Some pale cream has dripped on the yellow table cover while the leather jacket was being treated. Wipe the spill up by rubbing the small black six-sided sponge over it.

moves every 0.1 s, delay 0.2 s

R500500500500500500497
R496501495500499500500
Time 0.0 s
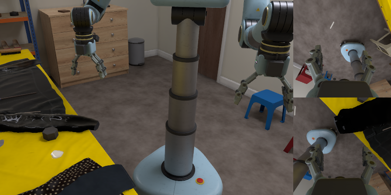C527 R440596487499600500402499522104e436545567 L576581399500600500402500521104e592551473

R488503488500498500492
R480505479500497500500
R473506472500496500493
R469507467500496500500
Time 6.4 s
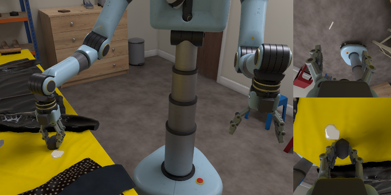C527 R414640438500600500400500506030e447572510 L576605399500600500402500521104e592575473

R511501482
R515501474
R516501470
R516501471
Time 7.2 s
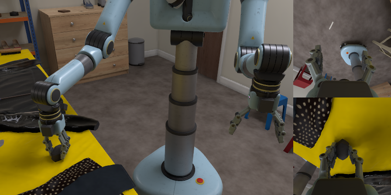C527 R424641422499600501400499506030e453566494 L576605399500600500402500521104e592575473

R484501528
R480502517500500499500
R482502502
R491501486
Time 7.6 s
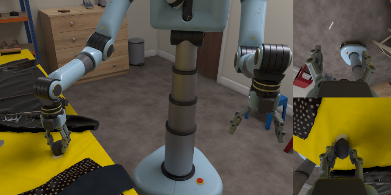C527 R420641431499600500400499506030e452571504 L576605399500600500402500521104e592575473

R502500476
R513500475
R520501482
R518501497
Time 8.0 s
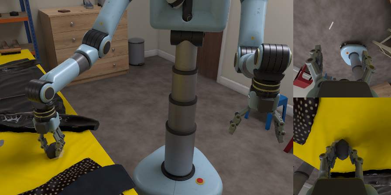C527 R418641425500600500400500506030e450566497 L576605399500600500402500521104e592575473

R511500513
R499501525
R488502529
R481502522
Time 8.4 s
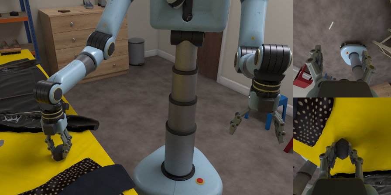C527 R424641425500600500400500506030e454568496 L576605399500600500402500521104e592575473

R480502509
R487501492
R497501479
R509501475
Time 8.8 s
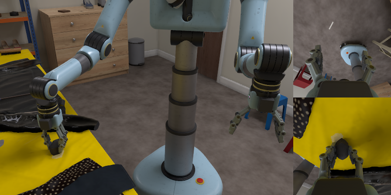C527 R417641431500600500400500506030e450570504 L576605399500600500402500521104e592575473

R518500478
R519500491
R515501506
R503501522
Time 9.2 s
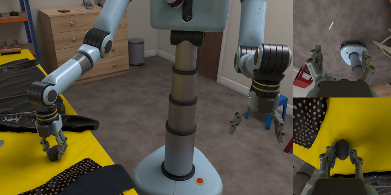C527 R422641422500600500400500506030e452564493 L576605399500600500402500521104e592575473

R493501529
R483502526
R480502517
R486501509
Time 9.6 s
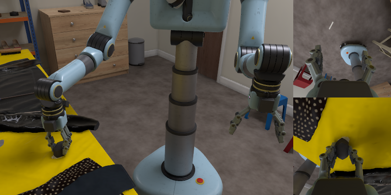C527 R422641430500600500400500506030e453570502 L576605399500600500402500521104e592575473

R494501504
hold
hold
R499491502
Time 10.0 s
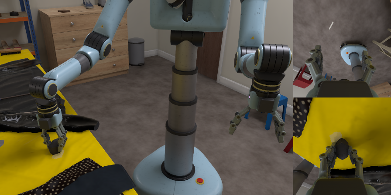C527 R418641432500600500400500506030e449570505 L576605399500600500402500521104e592575473

R498481504
R493477513
R487479524
R481488534
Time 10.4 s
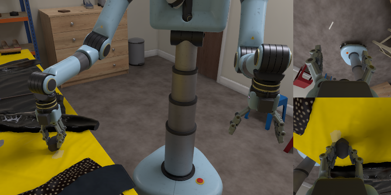C527 R417636433500600500400500506030e448571506 L576605399500600500402500521104e592575473

R479499538
R482509534
R487515525
R494517513 L500500500
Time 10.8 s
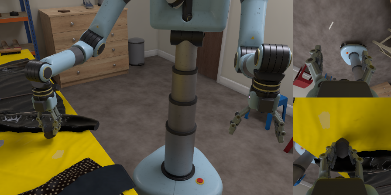C527 R409633447500600500400500506030e441572520 L576605399500600500402500521104e592575473

R498515505
R500509500
R500502500
hold
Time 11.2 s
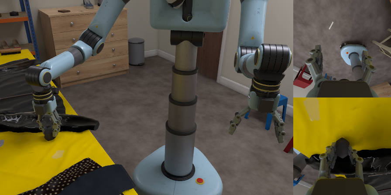C527 R407640452500600500400500506030e439572525 L576605399500600500402500521104e592575473

hold
R500500500500500500532
hold
hold
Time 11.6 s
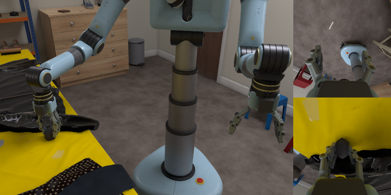C527 R407640452500600500400500506031e439572525 L576605399500600500402500521104e592575473

hold
hold
hold
R500498500500500500508
